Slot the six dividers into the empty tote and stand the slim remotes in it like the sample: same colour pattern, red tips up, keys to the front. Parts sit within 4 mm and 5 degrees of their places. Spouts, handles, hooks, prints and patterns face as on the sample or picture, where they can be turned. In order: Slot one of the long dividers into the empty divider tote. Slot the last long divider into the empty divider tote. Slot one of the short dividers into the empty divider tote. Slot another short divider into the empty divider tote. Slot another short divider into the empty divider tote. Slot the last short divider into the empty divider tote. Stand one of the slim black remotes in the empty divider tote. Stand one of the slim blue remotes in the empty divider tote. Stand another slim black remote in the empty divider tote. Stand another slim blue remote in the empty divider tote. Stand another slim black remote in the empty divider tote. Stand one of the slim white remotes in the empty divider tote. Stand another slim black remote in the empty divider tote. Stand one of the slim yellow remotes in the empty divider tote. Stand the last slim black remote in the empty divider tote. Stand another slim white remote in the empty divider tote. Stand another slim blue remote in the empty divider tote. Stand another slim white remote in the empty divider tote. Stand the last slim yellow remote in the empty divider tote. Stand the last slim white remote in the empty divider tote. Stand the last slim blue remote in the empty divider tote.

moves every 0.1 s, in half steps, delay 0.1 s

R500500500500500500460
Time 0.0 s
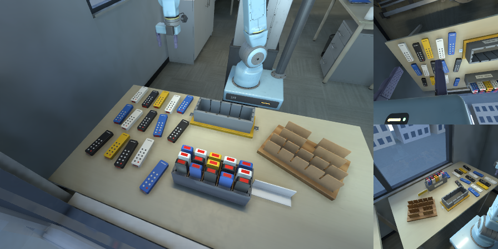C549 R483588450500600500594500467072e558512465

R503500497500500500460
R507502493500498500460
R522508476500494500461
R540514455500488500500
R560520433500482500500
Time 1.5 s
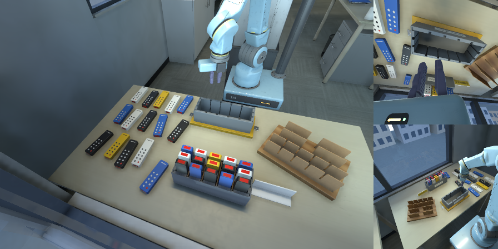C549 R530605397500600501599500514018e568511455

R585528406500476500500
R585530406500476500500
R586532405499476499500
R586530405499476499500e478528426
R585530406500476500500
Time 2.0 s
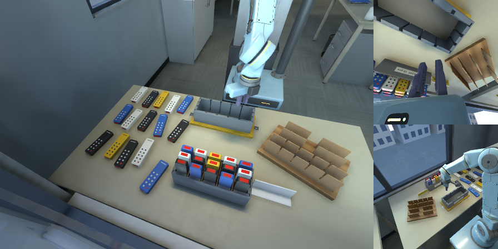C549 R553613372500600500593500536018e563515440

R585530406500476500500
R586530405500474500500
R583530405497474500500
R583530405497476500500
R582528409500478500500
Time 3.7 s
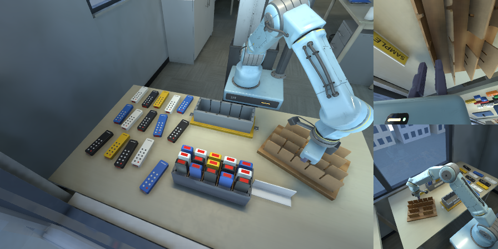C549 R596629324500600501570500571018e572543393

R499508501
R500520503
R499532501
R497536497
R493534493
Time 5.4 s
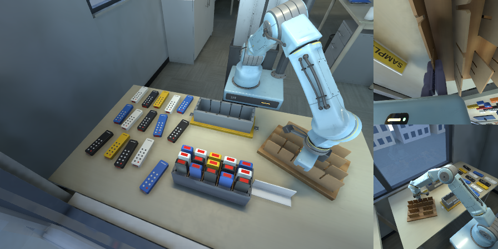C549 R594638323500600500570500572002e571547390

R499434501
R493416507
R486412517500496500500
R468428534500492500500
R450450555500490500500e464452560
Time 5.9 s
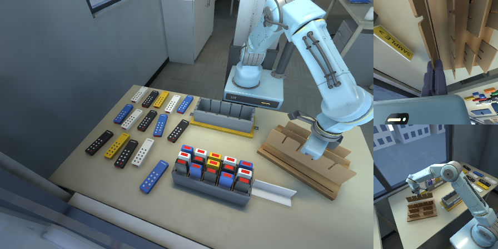C549 R593620325499600500569501573002e571539397

R430476574500486500500
R418492588500482500500
R415500594501482499500
R413502594501482499500
R414502592500482500500
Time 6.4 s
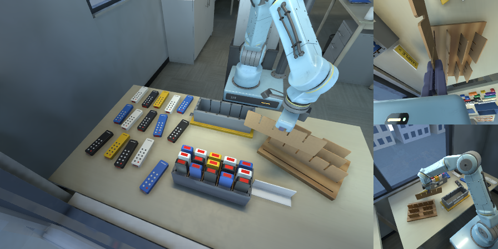C549 R574613345500600499558501581002e561526417

R415500591500482500500
R413500594500482500500
R415502591500482500500
R420502587500482500500
R425500581501484501500
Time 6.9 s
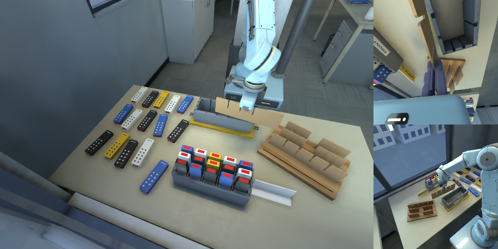C549 R551614370500600499543501590002e556517438

R438502566501488501500
R456506546500490500500
R474510528
R487510513
R496508504
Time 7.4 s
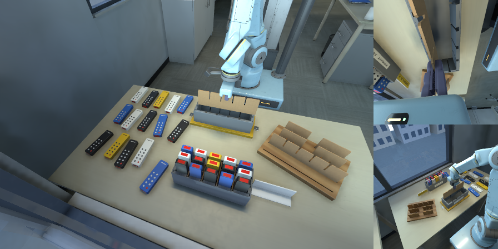C549 R536615386500600499533501594002e555515448

hold
hold
hold
hold
R500500500501498501500
hold
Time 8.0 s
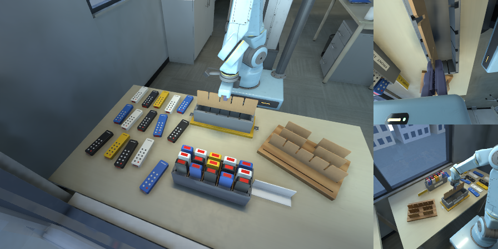C549 R536616387500600499533501594002e555515448

R499506499
R499514499503500500500
R500528500
R500538500
R500550500
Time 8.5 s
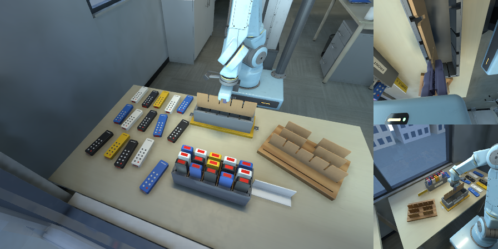C549 R536621387499600501533499595002e553516445

R500556500
R500558500
R501556501
R501546501
R500532500
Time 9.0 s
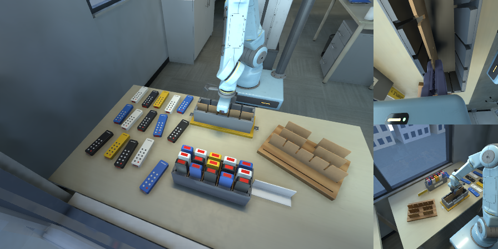C549 R536635387499600501533499595002e546521438

R499520501
R500510500
hold
hold
R501504501500500500510
R500504503500500500507
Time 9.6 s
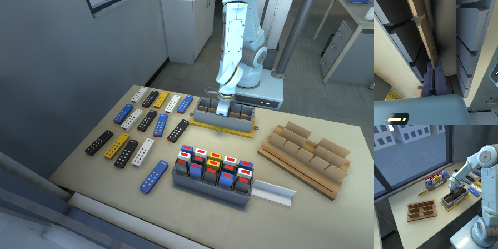C549 R535638387499600501533499595002e544523435

R501502504
R501496504
R501488501
R500480500
R500462500
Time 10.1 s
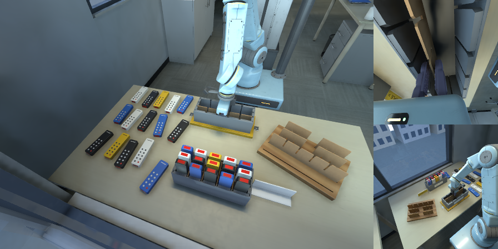C549 R536638387499600501533499595013e544522435

R501446499
R511450492500502500500
R524466479500504500500
R546484461500508500500
R567496446500512500506
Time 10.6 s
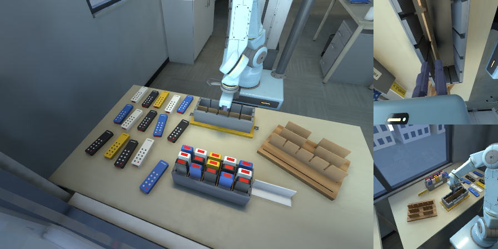C549 R538627385499600501534500594013e550518441

R584502432500516500500
R593504426500518500500
R599504423500518500500
R597504422500518500500
R597504422499518499500e528526434
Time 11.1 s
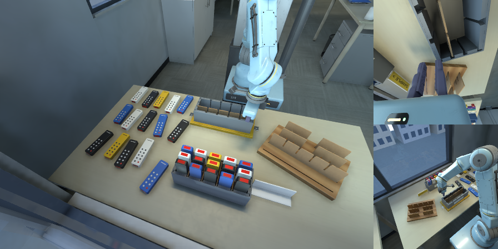C549 R561627367499600501547500588019e557521427

R596504423499518499500e531530437
R596502423500518500500e538532435
R599502423500518500500
R591504428499516501500
R583504433499514501500
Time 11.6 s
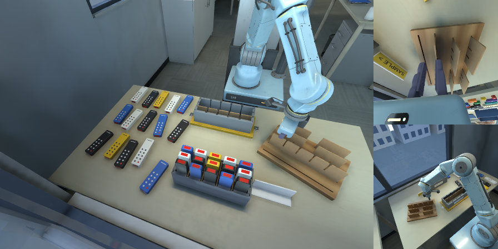C549 R587627346499600501562500579019e567530409

R567504446499512499500
R547506462499510499500
R527506479
R513506490
R503504497
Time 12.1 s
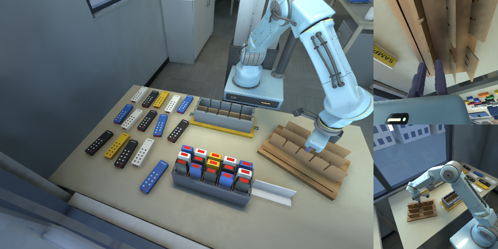C549 R603629334499600500569500572019e576538398

R501502499
hold
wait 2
R499502499500502500500
R499508499
R499520499
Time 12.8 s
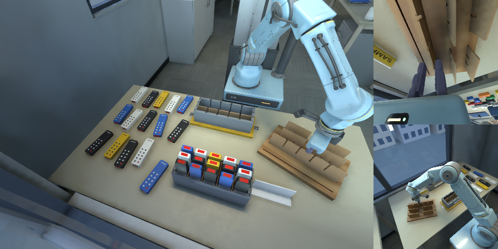C549 R604629333500600500570500572019e576538398

R499530499
R496534496
R494532494
R494524494
R496512496500500500481
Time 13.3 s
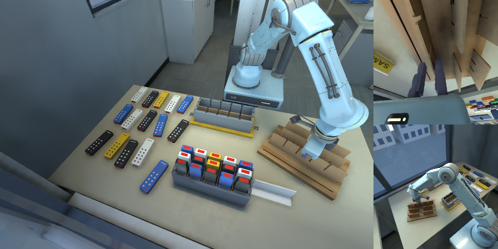C549 R603637332500600500570500571019e576542394

R497502497
R499498499
hold
hold
hold
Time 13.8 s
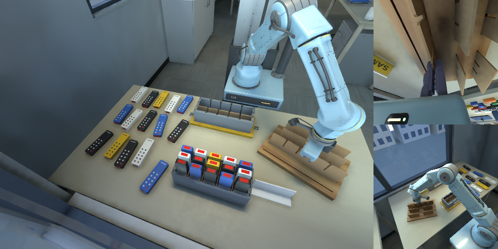C549 R602638331500600500570500571002e576543394

hold
hold
R500492500
R500482500
R500458500
R499432501
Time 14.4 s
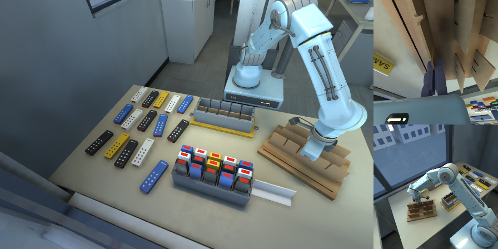C549 R602636331500600500570500571002e576542394

R493414507
R483412517500498500500
R463430536500492500500
R443454556500488500500
R423476573501484499500
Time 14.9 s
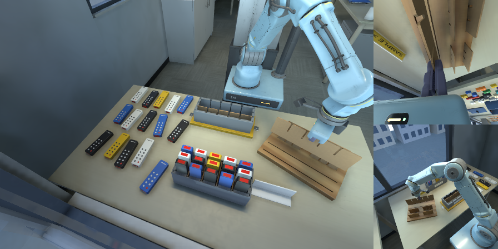C549 R598616336499600500568501573002e574532405

R411492584501482499500
R407500588500482500500
R407502591500482500500
R407502591500482500500
R407500591500482500500
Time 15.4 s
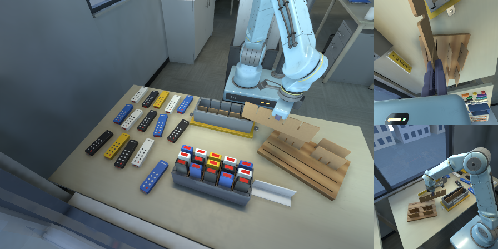C549 R575614358500600500555500583002e565520426

R408500589501482501500
R407500588501482501500
R410502585500482500500
R418502580500484500500
R436502563500488500500
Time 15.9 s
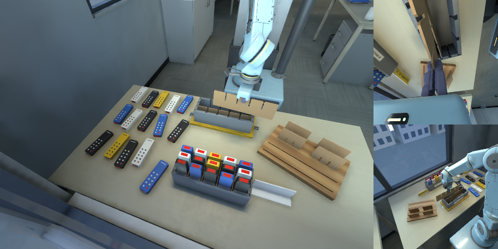C549 R550614382500600499541501591002e563513445

R450504546500490500500
R471508528
R486512514501496501500
hold
hold
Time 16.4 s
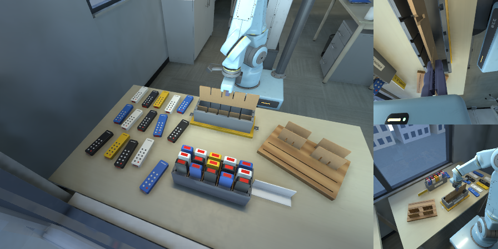C549 R539616393500600500533500594002e562512451

R500500500
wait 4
R500502500
R499506499
R497514500
R499528501
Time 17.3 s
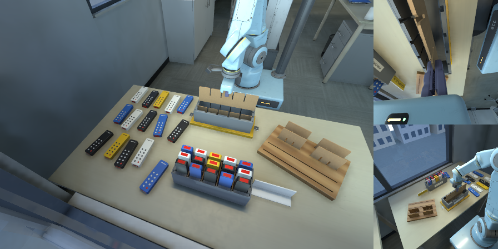C549 R538617393500600500533500594002e562513450

R500540500
R500550500
R500556500
R501558501
R500556500e465522467
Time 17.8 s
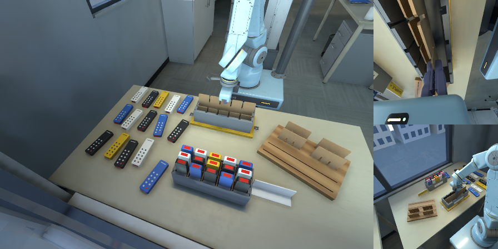C549 R538628393500600500533500594002e555516444

R500546500e471520473
R500534500e480514477
R500520500e490508484
R500508500e496504493
Re497504497
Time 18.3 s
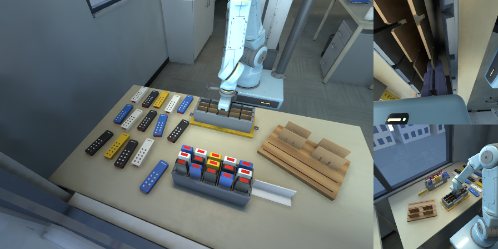C549 R538639393500600500533500594002e548520437

hold
hold
R501504501501500501510
R500504503501500501507
R501502504
R501496504
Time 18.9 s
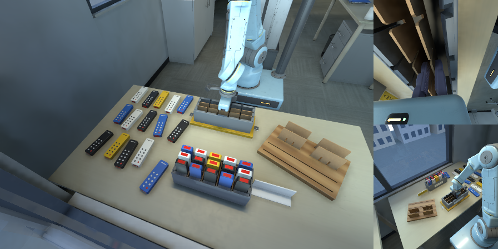C549 R538639394499600501533500594013e548520437

R501490501
R500480500
R499460499
R503446497
R513450493499504499500
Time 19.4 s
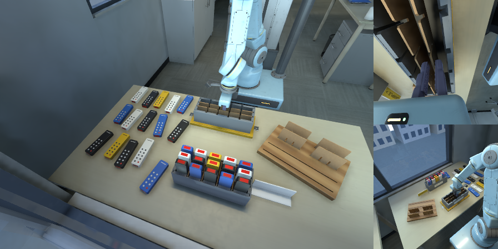C549 R538633394499600500533500594013e551518440

R527466482499506499500
R550484465501510499500
R574498450501514499506
R591504439500518500500
R601504435500520500500
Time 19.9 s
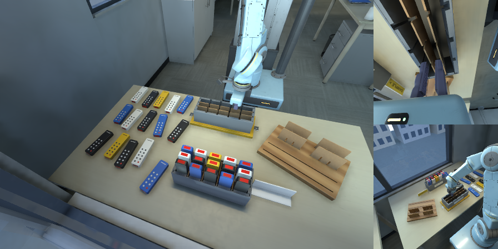C549 R551627385500600500542500591018e558516441

R607504432500522500500
R606504431500522500500
R606504431500520500500
R604504432500520500500
R600504436500520500500
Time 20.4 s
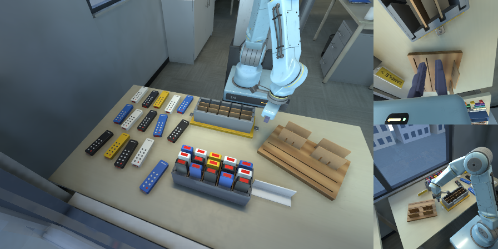C549 R580628367499600500559500581019e566520425

R590504440500518500500
R573506451500516500500
R556506465500512500500
R531506481
R513506490499502499500
